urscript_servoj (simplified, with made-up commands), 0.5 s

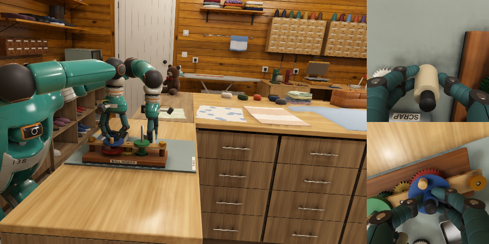R joints 137 32 -79 81 -69 93 74, 473 71 974, -1 0 -100, -100 -9 1, 8, tips 0 -12 144, 12 13 146, -12 13 145. L joints 133 72 -94 96 -71 86 -21, 541 220 932, 0 0 -100, 34 -94 0, 26, tips 0 22 145, 12 -21 146, -12 -22 146. Torso joints 363. Base. Camera 998 -664 1298, -33 90 -28, 93 36 6
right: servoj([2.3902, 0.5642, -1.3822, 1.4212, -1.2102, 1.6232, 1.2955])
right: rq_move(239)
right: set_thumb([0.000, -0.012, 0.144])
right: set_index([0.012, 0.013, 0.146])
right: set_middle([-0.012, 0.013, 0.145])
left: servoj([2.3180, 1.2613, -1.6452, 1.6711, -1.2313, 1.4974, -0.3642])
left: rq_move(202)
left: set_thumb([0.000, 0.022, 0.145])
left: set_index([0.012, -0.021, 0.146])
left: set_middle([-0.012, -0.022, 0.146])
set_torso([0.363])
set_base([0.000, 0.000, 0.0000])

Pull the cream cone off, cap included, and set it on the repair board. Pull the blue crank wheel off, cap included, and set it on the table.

right: servoj([2.3828, 0.5624, -1.3891, 1.4275, -1.2184, 1.6146, 1.2980])
right: rq_move(255)
right: set_thumb([0.000, 0.026, 0.116])
right: set_index([0.012, -0.022, 0.125])
right: set_middle([-0.012, -0.021, 0.126])
left: servoj([2.2716, 1.2609, -1.6540, 1.6921, -1.2636, 1.4489, -0.3564])
left: rq_move(232)
left: set_thumb([0.000, 0.015, 0.143])
left: set_index([0.012, -0.016, 0.145])
left: set_middle([-0.012, -0.015, 0.144])
set_base([0.000, 0.000, -0.0001])
